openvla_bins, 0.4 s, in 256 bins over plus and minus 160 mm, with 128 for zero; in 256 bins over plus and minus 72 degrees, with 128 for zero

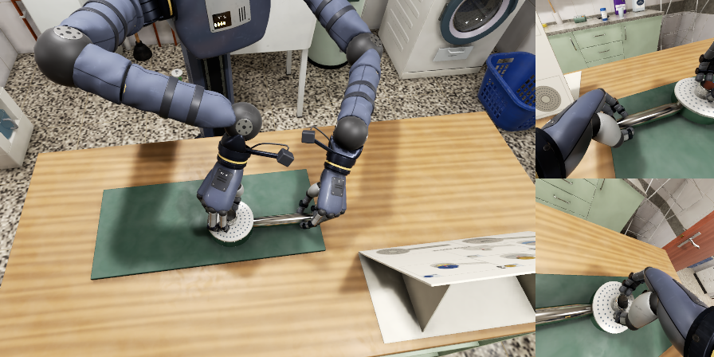R -85 82 752, -2 54 84, -46 74 -49, 36, tips 14 20 124, 24 71 125, 7 72 125, -10 41 61, -22 40 55. L 82 90 803, -51 53 68, -15 -83 54, 11, tips 15 -29 124, 15 -66 125, 6 -45 63, -10 -43 56, -22 -41 51. Camera 747, 2 -55 -84

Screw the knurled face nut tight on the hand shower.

129 127 129 129 82 58 96 129 129 128 128 128 128 127 128 128 128 128 129 128 128 129 128 128 128 128 128 128 0 128 128 128 128 128 128 128 128 128 128 128 128 128 128 128
